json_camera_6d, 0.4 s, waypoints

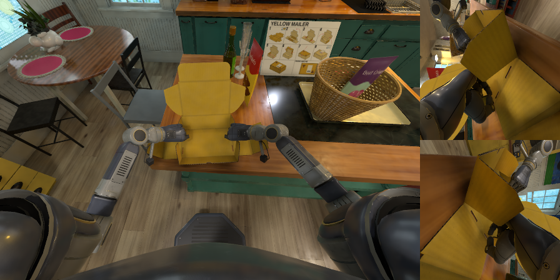R 112 -25 738, -7 -9 99, -100 3 -6, 0, tips 15 35 106, 19 52 107, 6 45 62, -10 44 55, -22 42 50. L -141 -23 728, 3 -11 99, -100 1 4, 0, tips 15 -37 106, 19 -51 108, 7 -45 62, -10 -43 55, -22 -42 50. Base. Head 0 57. Camera 626, 0 -54 -84
{"right": {"position": [0.112, -0.025, 0.738], "rotation": [0.023, 0.996, 0.092, -0.997, 0.029, -0.065], "gripper": 0.000, "thumb": [0.015, 0.035, 0.106], "index": [0.019, 0.052, 0.107], "middle": [0.006, 0.045, 0.062], "ring": [-0.010, 0.044, 0.055], "little": [-0.022, 0.042, 0.050]}, "left": {"position": [-0.141, -0.023, 0.728], "rotation": [0.018, 0.993, 0.114, -0.999, 0.013, 0.037], "gripper": 0.000, "thumb": [0.015, -0.037, 0.106], "index": [0.019, -0.051, 0.108], "middle": [0.007, -0.045, 0.062], "ring": [-0.010, -0.043, 0.055], "little": [-0.022, -0.042, 0.050]}, "base": [0.000, 0.000, 0.000], "head": [-0.004, 0.997]}

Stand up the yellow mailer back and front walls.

{"right": {"position": [0.111, -0.026, 0.741], "rotation": [0.020, 0.996, 0.082, -0.997, 0.026, -0.067], "gripper": 0.026, "thumb": [0.015, 0.016, 0.109], "index": [0.016, 0.076, 0.108], "middle": [0.006, 0.042, 0.070], "ring": [-0.010, 0.041, 0.061], "little": [-0.021, 0.040, 0.055]}, "left": {"position": [-0.141, -0.019, 0.738], "rotation": [0.020, 0.996, 0.084, -0.999, 0.017, 0.038], "gripper": 0.000, "thumb": [0.020, -0.053, 0.096], "index": [0.022, -0.037, 0.097], "middle": [0.007, -0.045, 0.062], "ring": [-0.011, -0.042, 0.056], "little": [-0.021, -0.041, 0.051]}, "base": [0.000, 0.000, 0.000], "head": [-0.003, 0.995]}
